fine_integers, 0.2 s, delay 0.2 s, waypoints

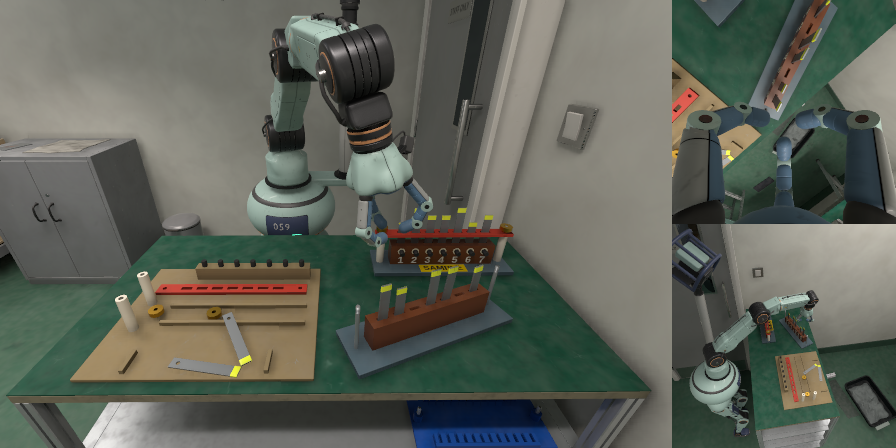R 606 246 246, -4 26 -97, 94 33 5, 31, tips 0 -26 133, 20 11 132, -20 11 132. Base. Camera 1038 148 493, -88 2 -47, 2 100 0
60617,24570,24562,-17002,-24016,-2785,3128,0,-2560,13346,1970,1118,13185,-1957,1144,13227,0,0,0

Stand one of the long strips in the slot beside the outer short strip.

61750,11877,16167,-16439,-24441,-67,3079,0,-2358,13292,2011,1187,13276,-2057,1144,13227,-31,-32,2
